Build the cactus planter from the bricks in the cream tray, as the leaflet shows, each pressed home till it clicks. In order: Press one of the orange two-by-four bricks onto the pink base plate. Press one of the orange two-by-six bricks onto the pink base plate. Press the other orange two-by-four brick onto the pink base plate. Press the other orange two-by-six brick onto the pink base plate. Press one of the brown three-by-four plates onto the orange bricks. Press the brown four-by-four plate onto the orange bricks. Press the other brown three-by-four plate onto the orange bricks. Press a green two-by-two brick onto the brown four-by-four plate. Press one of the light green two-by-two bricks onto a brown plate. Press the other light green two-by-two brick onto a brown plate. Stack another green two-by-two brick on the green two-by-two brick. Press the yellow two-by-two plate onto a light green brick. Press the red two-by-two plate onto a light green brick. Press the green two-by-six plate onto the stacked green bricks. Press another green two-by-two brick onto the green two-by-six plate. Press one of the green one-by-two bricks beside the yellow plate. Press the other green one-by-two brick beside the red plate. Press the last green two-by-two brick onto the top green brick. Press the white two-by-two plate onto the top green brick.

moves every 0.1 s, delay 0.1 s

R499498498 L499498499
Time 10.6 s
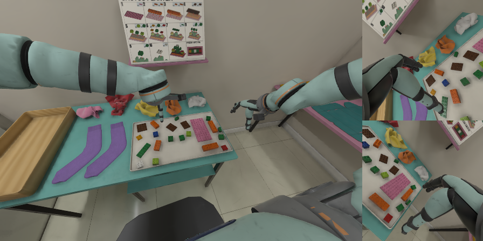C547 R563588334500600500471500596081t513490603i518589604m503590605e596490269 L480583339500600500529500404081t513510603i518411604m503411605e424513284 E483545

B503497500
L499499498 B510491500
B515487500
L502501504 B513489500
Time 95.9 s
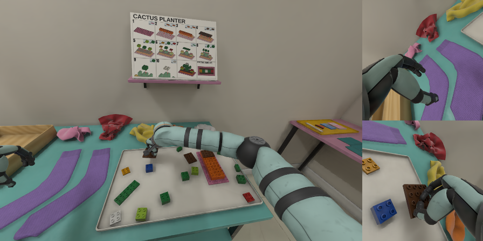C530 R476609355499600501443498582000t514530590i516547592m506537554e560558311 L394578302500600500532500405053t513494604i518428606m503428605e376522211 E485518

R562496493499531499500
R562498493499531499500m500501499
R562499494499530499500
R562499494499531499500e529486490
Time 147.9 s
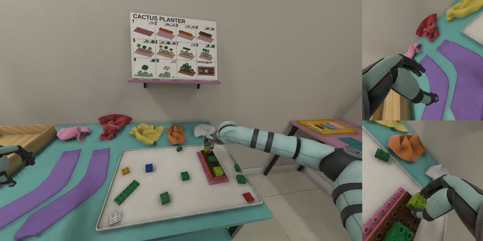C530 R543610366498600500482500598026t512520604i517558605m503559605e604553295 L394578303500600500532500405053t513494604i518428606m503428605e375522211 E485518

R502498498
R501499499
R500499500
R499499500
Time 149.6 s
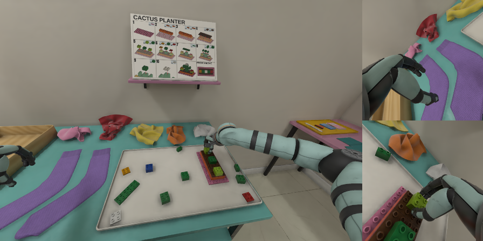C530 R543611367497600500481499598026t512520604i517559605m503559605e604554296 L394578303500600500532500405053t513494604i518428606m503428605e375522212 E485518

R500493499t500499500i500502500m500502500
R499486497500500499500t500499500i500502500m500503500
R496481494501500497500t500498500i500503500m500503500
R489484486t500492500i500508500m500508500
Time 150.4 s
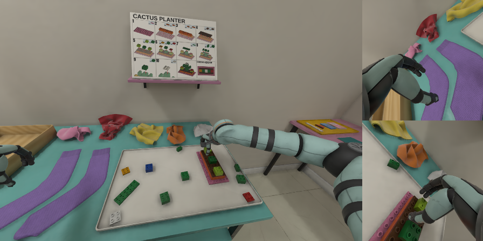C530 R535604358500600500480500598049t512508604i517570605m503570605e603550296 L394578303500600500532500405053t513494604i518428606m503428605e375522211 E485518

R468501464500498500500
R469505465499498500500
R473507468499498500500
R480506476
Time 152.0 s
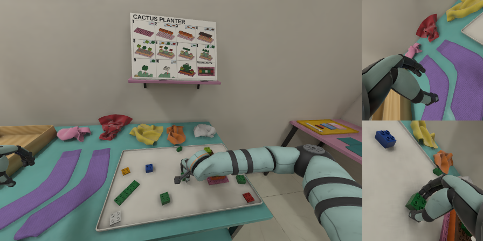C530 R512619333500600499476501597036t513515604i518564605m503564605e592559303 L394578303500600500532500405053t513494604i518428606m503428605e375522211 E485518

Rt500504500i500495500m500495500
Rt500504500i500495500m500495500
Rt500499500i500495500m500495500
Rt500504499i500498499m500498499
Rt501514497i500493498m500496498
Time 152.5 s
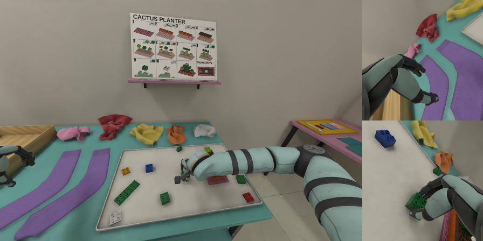C530 R512619334500600499476501597029t513517605i518559605m503558606e592559303 L394578303500600500532500405053t513494604i518428606m503428605e376522211 E485518

R500497499t502525493i499489496m500495497
R500494499t502525492i499486496m501493497
R501486499i499485496m501491498
R504477501
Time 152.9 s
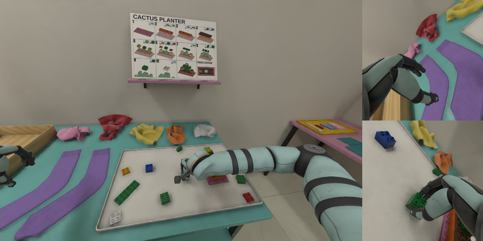C530 R512618333500600499476500597026t513520604i517558605m503558605e592558303 L394578303500600500532500405053t513494604i518428606m503428605e375522211 E485518

R514468506t501523493m500491497
R525463512500501500500i500484495
R539473519500502500500
R550487526500503500500
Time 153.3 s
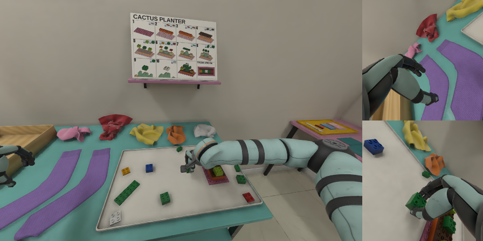C530 R518606336500600499476500597026t513520604i517558605m503558605e597550300 L394578303500600500532500405053t513494604i518428606m503428605e376522211 E485518

R553495528500503500500
R550498526500503500500
R537499518
R523499511501502499500
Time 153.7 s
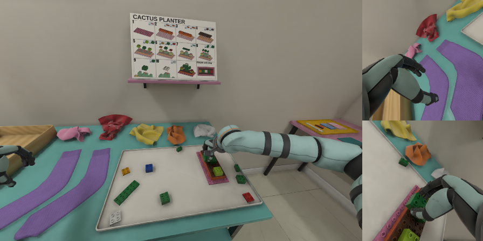C530 R539603348499600499480501598026t513519604i518558605m503558605e610547290 L394578303500600500532500405053t513494604i518428606m503428605e375522211 E485518

R511498505
R503498501
hold
hold
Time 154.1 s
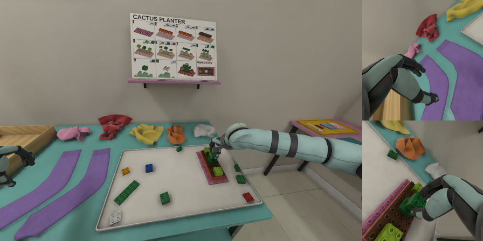C530 R546603351500600500482500598026t513519604i518558605m503558605e612546288 L394578303500600500532500405053t513494604i518428606m503428605e375522211 E485518

R500502498
R499505497500499500500
R499505498
R500503499
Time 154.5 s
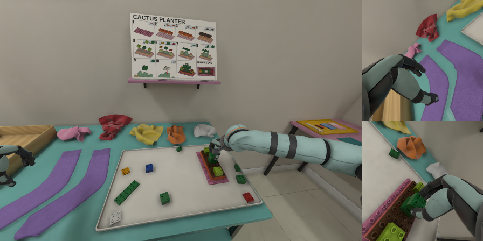C530 R546604351500600500481500598026t513519604i518558605m503558605e612547288 L394578303500600500532500405053t513494604i518428606m503428605e375522211 E485518

R501501499
R501500498
R501500499
hold
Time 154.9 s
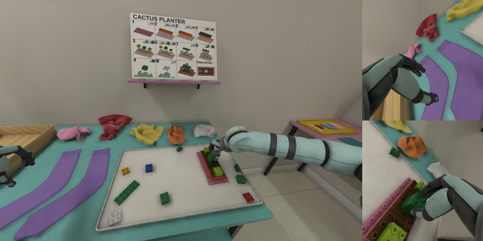C530 R546605351500600500481500598026t513519604i518558605m503558605e612547288 L394578303500600500532500405053t513494604i518428606m503428605e375522211 E485518

R499499500
R499500499
R499500498
hold
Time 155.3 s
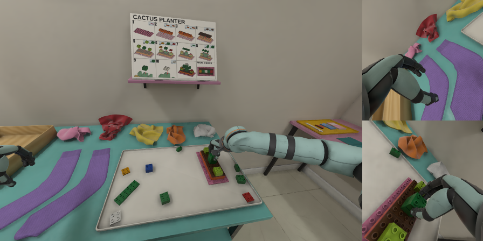C530 R545605351500600500481500598026t513519604i518558605m503558605e612547288 L394578303500600500532500405053t513494604i518428606m503428605e375522211 E485518

R500502498
R501504499
R501506499
R501508499
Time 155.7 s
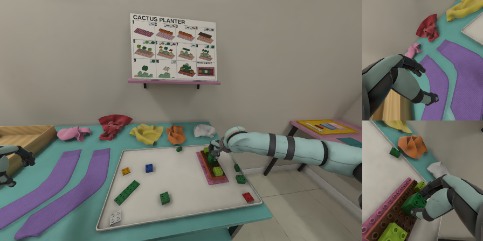C530 R546606351500600500481500598026t513519604i518558605m503558605e612548288 L394578303500600500532500405053t513494604i518428606m503428605e375522212 E485518

R501507499t503524493
hold
hold
R501502499t502512497i499492498m500496499
R501498499t499500500i500500501m500499500
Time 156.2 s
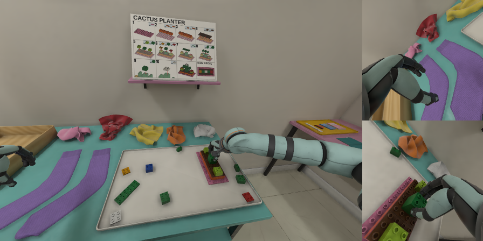C530 R546607352500600500481500598026t513519604i518558605m503558605e612548289 L394578303500600500532500405053t513494604i518428606m503428605e375522212 E485518

R501496499t500499500i500501500m500501500
R501493499t500499500i500501500m500502500
R500486499t500499500i500502500m500502500
R500480498t500498500i500503500m500503500
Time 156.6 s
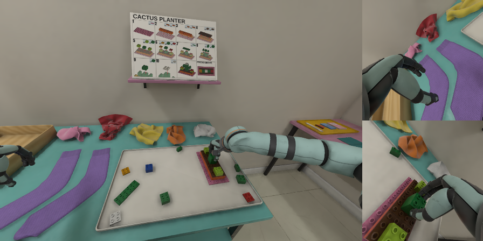C530 R546605351500600500481500598030t513517604i518559605m503560605e612547287 L394578303500600500532500405053t513494604i518428606m503428605e375522211 E485518

R500483498t500495500i500506500m500505500
R500489499m500505500
Rt500497500
R501498500
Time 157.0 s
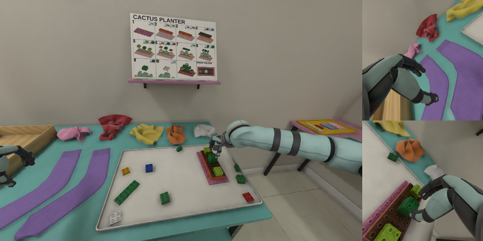C530 R546599351500600500481500598038t512513604i518564605m503564605e613545287 L394578303500600500532500405053t513494604i518428606m503428605e375522211 E485518

hold
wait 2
Rt500498501i499504501m500496499
Rt500491501i498511501m501483490
Rt500483500i496519500m501473473
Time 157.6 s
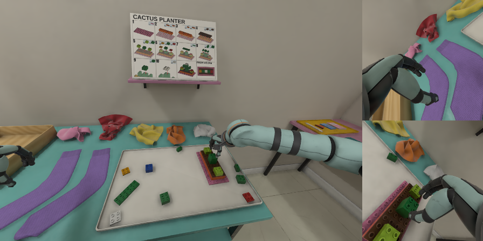C530 R546599351500600500481500598041t512512605i518566606m503565605e613545287 L394578303500600500532500405053t513494604i518428606m503428605e375522211 E485518

Rt500480499i496519498m502476464
Rt501485498m501487471
hold
Rt500496499m500498494
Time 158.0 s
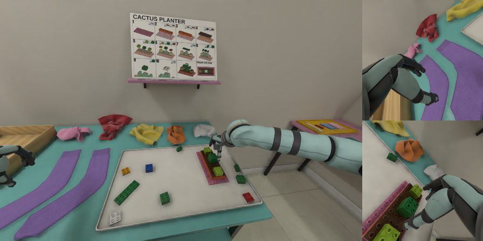C530 R546599351500600500481500598056t513493604i514587605m505537571e612545287 L394578303500600500532500405053t513494604i518428606m503428605e375522211 E485518

Rm500500495
R499499499t500506501i500498501
R493499498500499500500t500510499i500493501
R484498497500498500500t500514494i500489497
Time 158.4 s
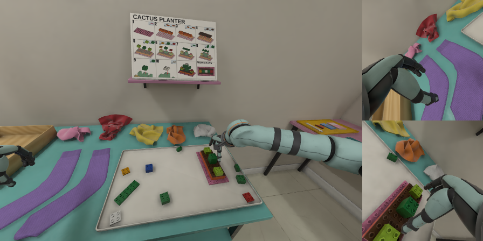C530 R545599351500600500481500598059t513490603i513588604m505536563e612545287 L394578303500600500532500405053t513494604i518428606m503428605e375522211 E485518

R468498496500496501500t500513488i500488492e481504518
R454499495500494501500t500511488i500491489e473505524
R444499494500493500500t500504493i500492488
R439498493500493500500t500504496i500497494
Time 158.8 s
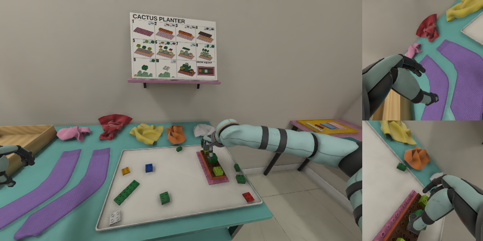C530 R532599350500600499476500597035t513507595i513573599m505537562e605546294 L394578303500600500532500405053t513494604i518428606m503428605e375522211 E485518

R438498492500493500500t500503498i500497496
R438499492501492500500t500501500i500499500
R438501492501492501500t500509499i501490497m500500498
R438505492500492501500t500501500i499500500m501500500
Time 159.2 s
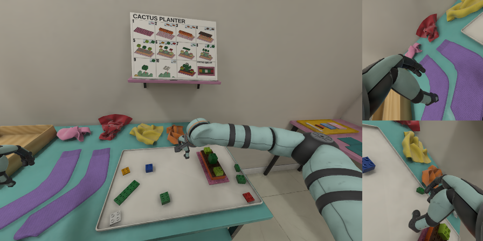C530 R505599347500600499465501594029t513511591i513569592m505537562e586550305 L394578303500600500532500405053t513494604i518428606m503428605e376522211 E485518

R439510492500492501500t501508498i501493498m500500499
R438513493501492501500t500497500i500503501m500500501
R438515493501493501500i500502500e443513502
R440515493501493501500
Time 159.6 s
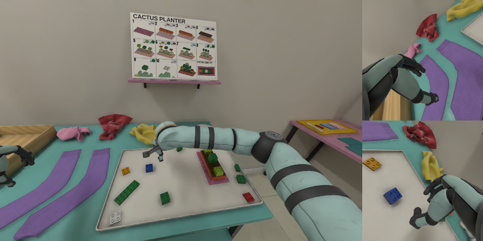C530 R478604344500600499454501589021t514517590i514563591m505537562e562555311 L394578303500600500532500405053t513494604i518428606m503428605e376522211 E485518

R443514493501493501500
R450514494501493501500
R465510495501495501500
R480505497
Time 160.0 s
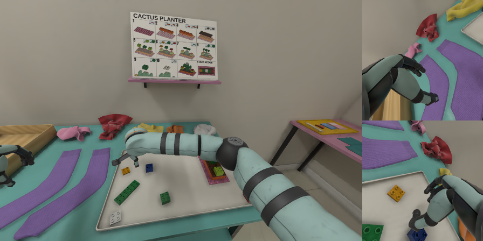C530 R453610342501600499445502583027t513512591i513567591m505537562e539560308 L394578302500600500532500405053t513494604i518428606m503428605e376522211 E485518

R491501499501499502500
hold
hold
hold
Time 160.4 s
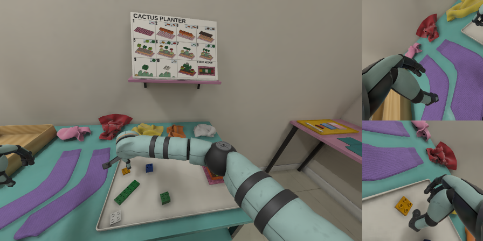C530 R446612341500600499443500582027t513512591i513567591m505537562e533561306 L395578302500600500532500405053t513494604i518428606m503428605e376522211 E485518

hold
hold
R502498499
R503498499
hold
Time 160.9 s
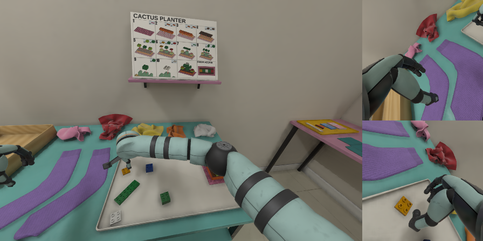C530 R447612341500600500443500582027t513512591i513567591m505537562e533562306 L395578302500600500532500405053t513494604i518428606m503428605e376522211 E485518

hold
hold
R498507494
R496517490
R498521493
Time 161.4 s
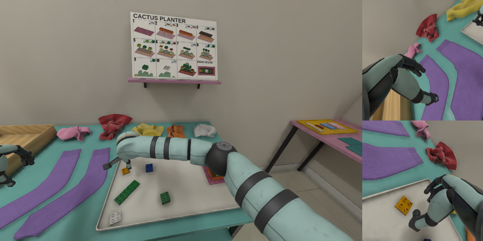C530 R446614340500600500443500582027t513512591i513567591m505537562e533562306 L394578302500600500532500405053t513494604i518428606m503428605e376522211 E485518

R500520497
R501515499
R502509499
R502505499
